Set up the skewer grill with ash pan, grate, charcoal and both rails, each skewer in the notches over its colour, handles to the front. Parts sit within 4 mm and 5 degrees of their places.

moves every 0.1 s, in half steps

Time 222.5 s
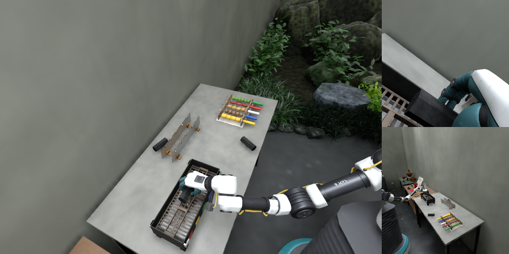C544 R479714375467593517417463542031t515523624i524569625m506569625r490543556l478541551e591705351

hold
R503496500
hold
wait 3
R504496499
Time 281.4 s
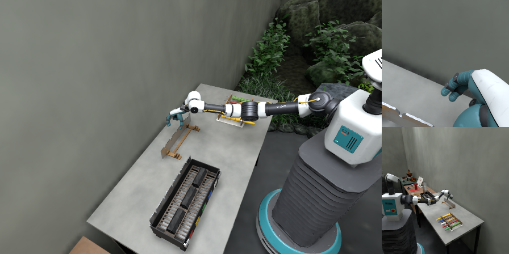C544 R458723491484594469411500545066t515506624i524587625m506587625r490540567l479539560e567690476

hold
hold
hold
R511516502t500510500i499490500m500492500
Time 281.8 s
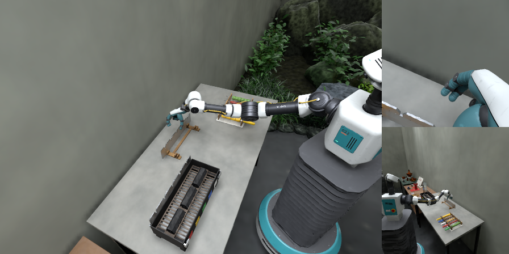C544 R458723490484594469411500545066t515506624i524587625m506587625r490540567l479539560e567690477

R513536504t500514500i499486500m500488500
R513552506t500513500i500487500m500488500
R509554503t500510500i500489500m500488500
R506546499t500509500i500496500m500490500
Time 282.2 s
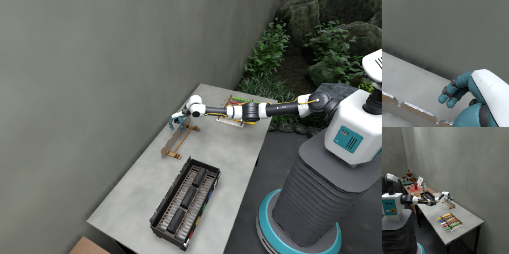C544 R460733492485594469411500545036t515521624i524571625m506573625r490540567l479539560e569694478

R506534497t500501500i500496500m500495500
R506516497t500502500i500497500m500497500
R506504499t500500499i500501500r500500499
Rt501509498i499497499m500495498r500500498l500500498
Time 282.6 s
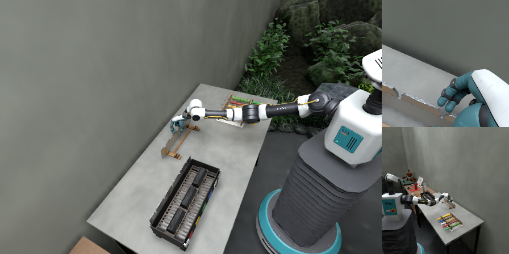C544 R460738491484594469411500545027t515525624i524568625m506567625r490540566l479539560e569695476

Rt501518495i499493498m500491496r500500497l500500497
Rt502522494i499489498m500489496r500500497l501500497
Ri499492498r500500497l501501497
Rt499486504i501501502m500501503r500500503l500500502
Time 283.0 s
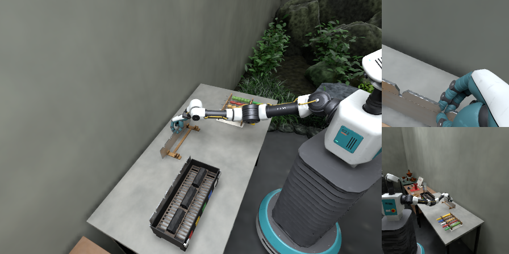C544 R460738491485594469411500545000t517543619i522559623m506558622r490540563l479539556e569695476

Rt499489504i501506502m500504503
Rt500500501i501500500m499500500r500500501l500500501
Rt502519494i499491497m499492496r500500497l501500498
Rt499501501i500498501m500497501r500500501l500500501
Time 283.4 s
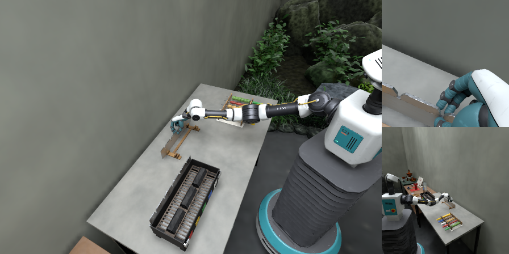C544 R460738491484594469411500545002t516541621i523559623m505557623r490540564l479539558e569695476

Rt499491503i501501502m501505502
Rt499499500i500502500m501501500r500500501l500500501
Rt501515495i499494497m500493497r500500497l500501498
Rt502524490i498490496m499488495l501500497
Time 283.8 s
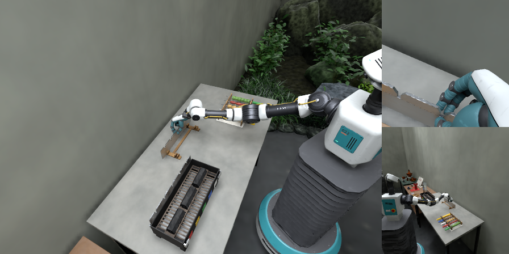C544 R460738491484594469411500545002t516541622i523558624m506557623r490540565l478539558e569695476

Rt499493503i501502502m500503502r500500501l500500501
Rt500499501i500501501m500499500r500500502
Rt501510496i499496498m500494497r500501499l500500499
Rt503522491i498490496m499489495r500500497
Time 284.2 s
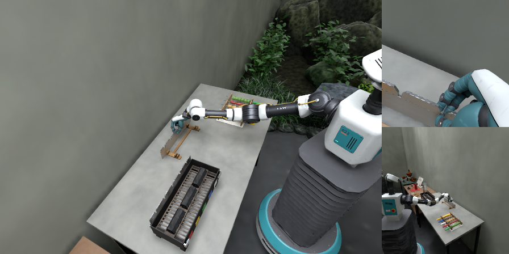C544 R460738491484594469411500545001t515541622i523557624m506557624r490540564l478539558e569695476

Rt502519492r500500497l501501497
Rm499490496r500500497l501501498
Ri499491497r500500497l501501498
Rm500489495l500500498
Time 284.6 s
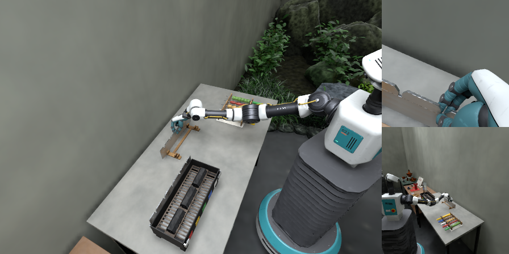C544 R460738491484594469411500545000t515543622i523557624m506556624r490541560l479540555e569695476

Rt502518492r500501497l500500498
hold
Rl501499502
hold
Rl501499502
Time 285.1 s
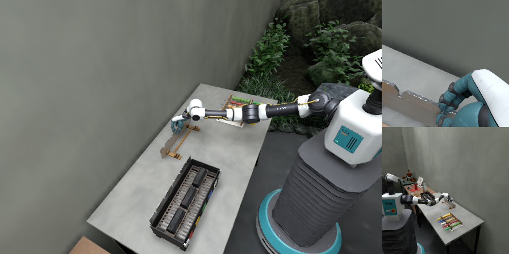C544 R460738491484594469411500545000t515542622i523556624m507556624r491541558l479539555e569695476

Rl502498502
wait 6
R506470497
R505440495
R509408484
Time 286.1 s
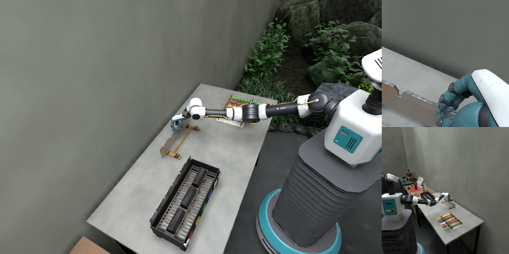C544 R460734491484594469411500545000t515542622i523556624m507556624r491541558l480537556e569694478

R516396467
R526400440
R530416417
R535434400
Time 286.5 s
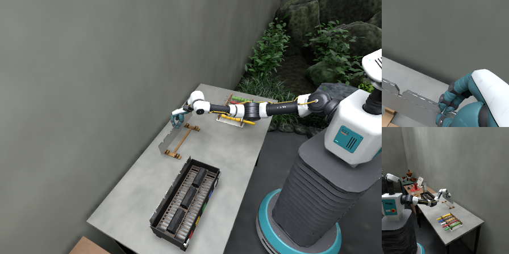C544 R463716481484594470411500545000t515542622i523556624m507555624r491541558l480537556e571695481

R535444392
R537454390
R537454390
R537456390
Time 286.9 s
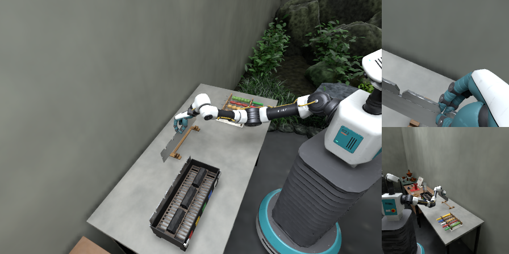C544 R470707459484594470411500546000t515542622i523556624m507555624r491541558l480537556e571700474

R535454390
R537456388
R537456390
R537456390500500498500
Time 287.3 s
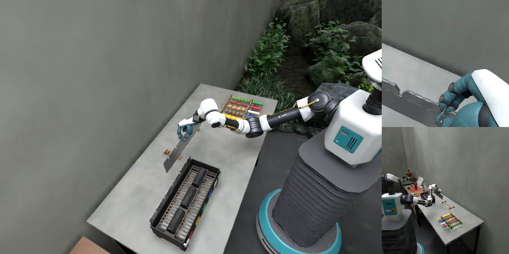C544 R477699438484594469411500546000t516542622i523556624m507555624r491541558l480537556e569704456

R537456390
R537454390
R537456390500498500500
R537456390
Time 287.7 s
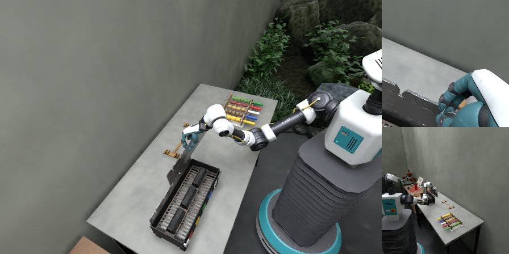C544 R483691416485594469411500545000t516542622i523556624m507555624r491541558l480537556e568703434

R537460390
R537466390
R539472387
R538484385
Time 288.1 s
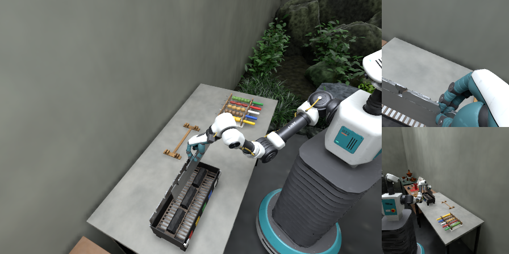C544 R490685394485594469411500545000t516542622i523557624m507555624r491541558l480537556e573698413

R539496387
R535522392
R533544403
R525570426
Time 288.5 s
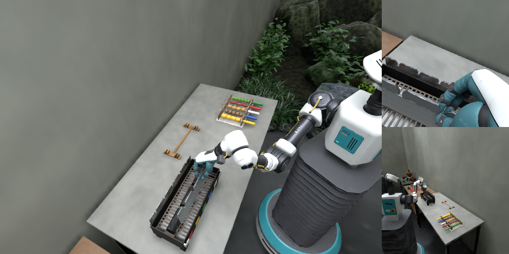C544 R497689373485594470411500545000t516542622i523556624m507555624r491541558l480537556e582697398

R519584450
R511580474
R508562488
R504532497
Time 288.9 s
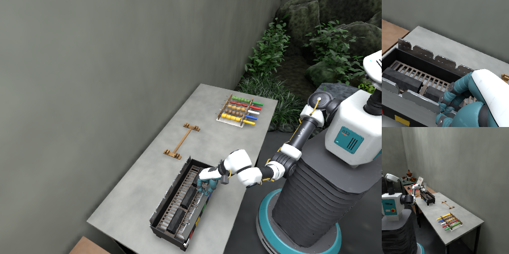C544 R499705365485594469411501545000t516542622i523557624m507555624r491541558l480537556e590704397

hold
hold
hold
hold
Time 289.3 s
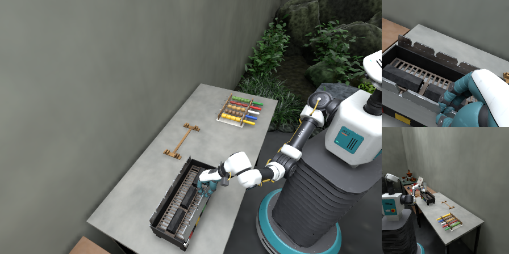C544 R499707365485594469411501545000t516542622i523557624m507555624r491541558l480537556e590705397

hold
R502496502
hold
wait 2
R504494499505498503500
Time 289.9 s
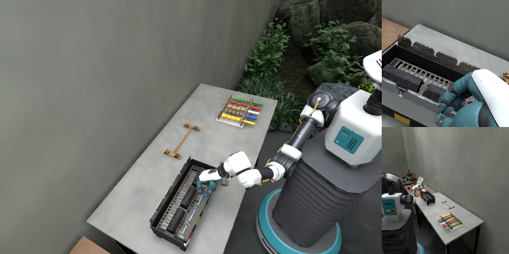C544 R499707366485594469411500545000t516542622i523557624m507555624r491541558l480537556e590705398

R504494499509498506500
R504496499512496510500
R504496499510496510500
R504504499
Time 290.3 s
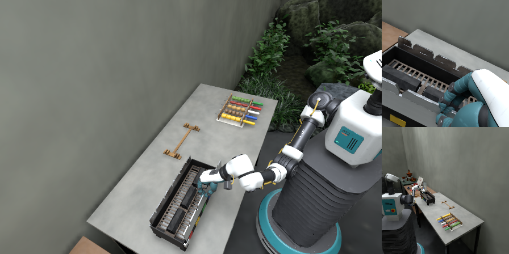C544 R499707366480595476410492543000t516542622i523557624m507555624r491541558l480537556e592706397

R502508500503500504500
R502514502500500502500
R500514502
R500512502
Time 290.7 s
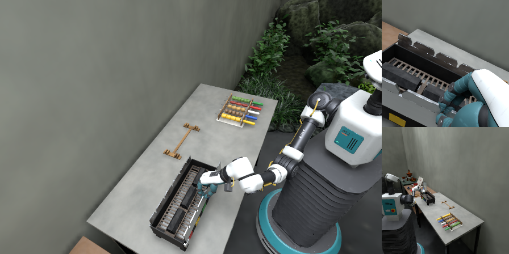C544 R498711366479595476410491542000t516542622i523557624m507555624r491541558l480537556e593708397

R502508500
R501504496
R501502494
R501498494
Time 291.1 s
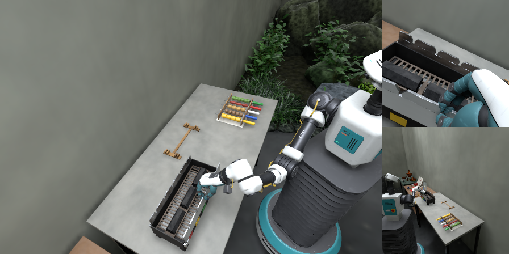C544 R498713366479595476410491542000t516542622i523557624m507555624r491541558l480537556e593709398

R501498496
R502498498498500502500
R502500502
R504502501496500501500
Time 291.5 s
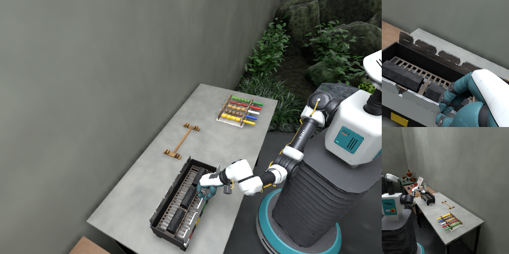C544 R498714365478594475410491542000t516542622i523557624m507555624r491541558l480537556e594709398

R504502501496500501500
R505506503496500503500
R505508505
R505510505
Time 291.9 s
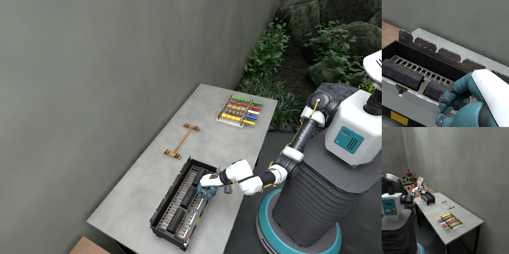C544 R498716366478594473410491543000t516542622i523557624m507555624r491541558l480537556e595711399

R504510501
R502510500
R502508500
hold
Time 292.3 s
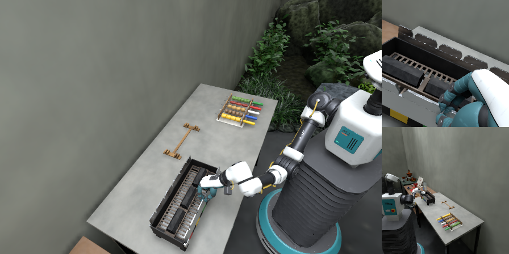C544 R498719366478594473410491543000t516542622i523557624m507555624r491541558l480537556e596713400

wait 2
R502498500t501514494i499494497m499492496l500499501
Rt500505498i500498499m500497499
Rt500499500i500501500m500501500l500501500
Rt500497500i500503500m500503500l500501499
Rt500495500i500505500m500505500
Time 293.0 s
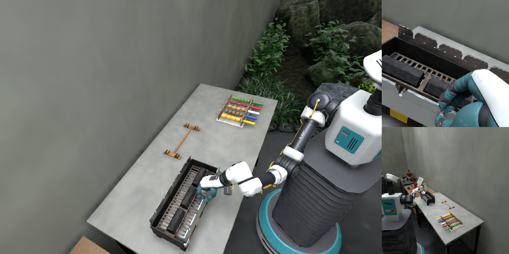C544 R498719366478594473410491543004t516539623i523559624m507558624r491541558l479537556e596713400

R504496499t500484501i500513501m500513500r500500503l500500501
Ri500510501m500511501r500500504l500501503
Rt499489501m500508501r500499503
Rr499500502l500501502
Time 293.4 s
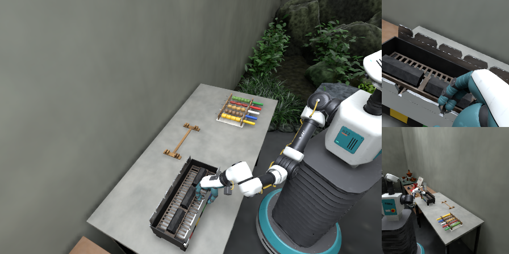C544 R498719366478594473410491543030t515524624i523570625m507570625r491541561l479538559e596713400

Rr499500502l500501501
Rr500500502
Rr500500502
Rr500500502
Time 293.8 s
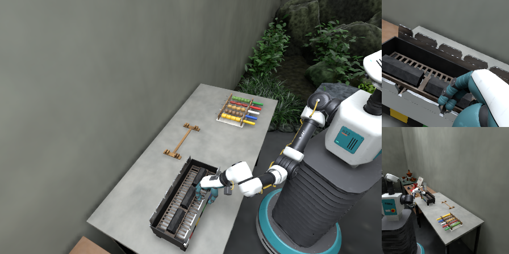C544 R498719366478594473410491543032t515523624i523570625m507570625r490541564l479539560e596713400

Rr500500502
R502494500
R502480500r500499501
R502464500r500499501
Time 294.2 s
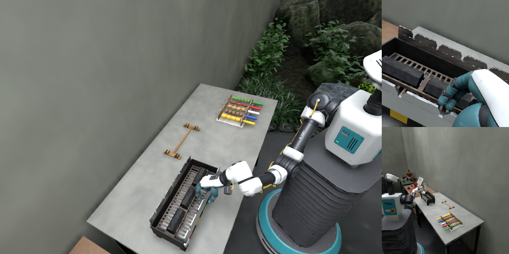C544 R498717366478594473410491543032t515523624i523570625m507570625r490540566l479539560e596712400

R502446500
R504438499
R504438499
R504446499
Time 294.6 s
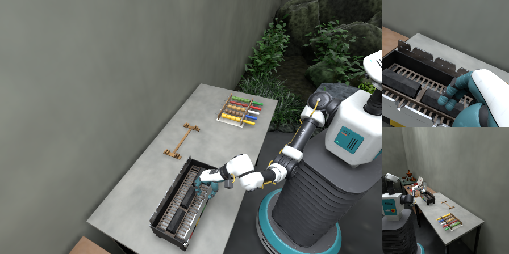C544 R498706366478594473410491543032t515523624i523570625m507570625r490540566l479539560e593708397

R502466500
R502484500
hold
hold
hold
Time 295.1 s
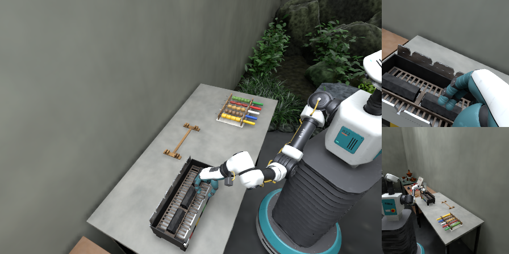C544 R498703366478594473410491543032t515523624i523570625m507570625r490540566l479539560e591706397

Ri500501500
Rt500495501i500508502m499494497
Rt500483502i497520502m498480483
Rt501476501i495525500m499475465
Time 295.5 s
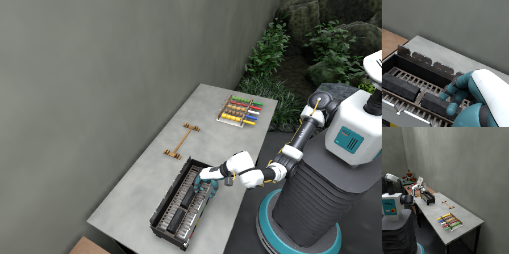C544 R498703366478594473410491543043t515512626i522585627m505555613r490540566l479539560e591706397

Rt501475499i493525497m501482457
Rt501480497i495516497m501493472
Rm501500486
Rt500495498i499502499
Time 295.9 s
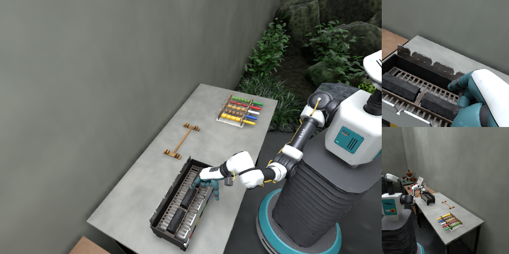C544 R498703366478594473410491543071t516489623i516605624m506543576r490540566l479539560e591706397

Rm500501497
Rm500500499 B500500499
B499501494
B498503485
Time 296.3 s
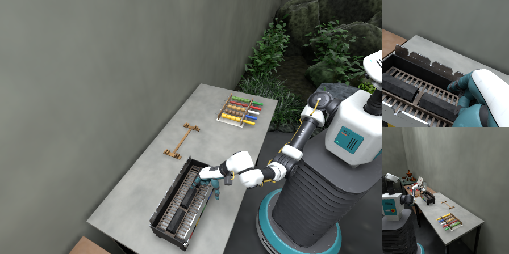C544 R498704368477594474411491544070t516488623i515603625m506544575r490540566l479539560e591706397

B497505474
B496507464
B494508456
B493510447
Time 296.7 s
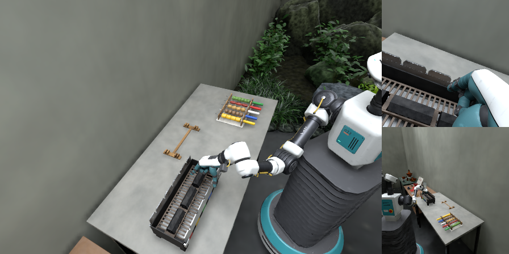C544 R497704386475594476416491553070t516488623i515603625m506544575r490540566l479539560e593706403

R504496499 B493511440
B493513433
B492514428
B491515422
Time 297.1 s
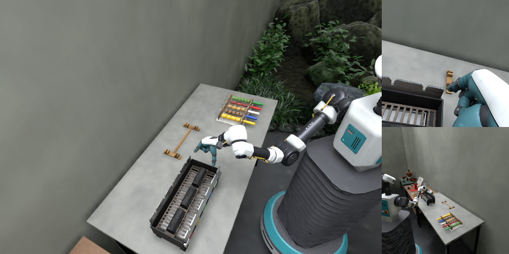C544 R501704417470594482428491569070t516488623i515603625m506544575r490540566l479539560e598706415

B490515420
B490516418
B490516416
B491516416
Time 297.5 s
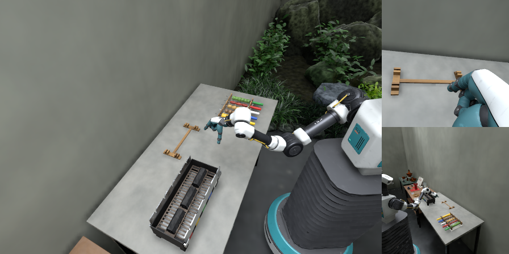C544 R514703454467594489447491584071t516488623i515603625m506544575r490540566l479539560e608706428

B491516417
B491516421
B491515426
B492513430
